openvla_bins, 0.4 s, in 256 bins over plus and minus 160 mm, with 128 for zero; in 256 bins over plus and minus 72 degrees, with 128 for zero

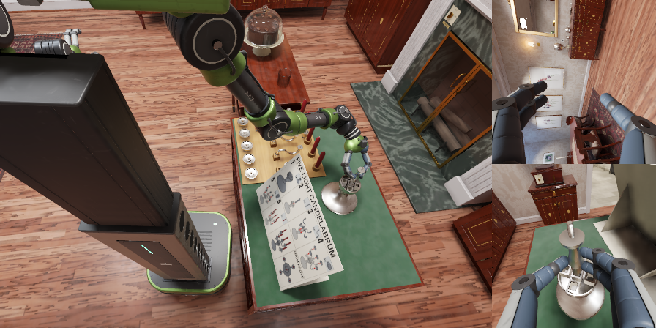R 428 41 970, 1 100 -1, -100 1 -2, 15, tips 0 -16 145, 12 16 146, -12 16 146. L -623 -447 952, -22 -72 66, 1 67 74, 80, tips 0 49 146, 12 -48 147, -12 -48 147. Base. Camera 1817, 2 -53 -85

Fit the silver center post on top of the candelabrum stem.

128 134 137 128 128 128 1 128 128 128 128 128 128 128 128 128 128 128 128 128 128 128 162 128 128 128 128 128 128 128 128 128 128 128 128
